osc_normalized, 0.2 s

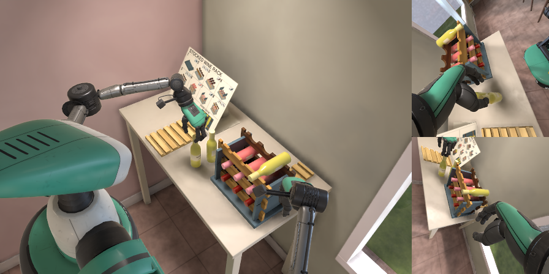R 481 -226 332, 1 1 -100, 70 71 1, 27, tips 15 26 125, 24 68 126, 6 67 125, -10 40 66, -22 39 59. L 486 259 216, -2 15 -99, -26 95 15, 42, tips 15 -19 124, 24 -75 125, 7 -75 125, -10 -40 66, -22 -39 59. Base. Camera 10 -509 1093, 41 58 -70, 82 -57 1

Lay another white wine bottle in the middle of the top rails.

[0.000, 0.000, 0.000, 0.000, 0.000, 0.000, 0.44, 0.000, 0.000, 0.000, 0.000, 0.000, 0.000, 0.000, 0.000, 0.000, 0.000, 0.000, 0.000, 0.000, 0.000, 0.000, 0.085, 0.092, -0.018, -0.140, -0.044, 0.186, 0.14, 0.000, 0.000, 0.000, 0.000, 0.000, 0.000, 0.000, 0.000, 0.000, 0.000, 0.000, 0.000, 0.000, 0.000, 0.000, 0.000, 0.000, 0.000]
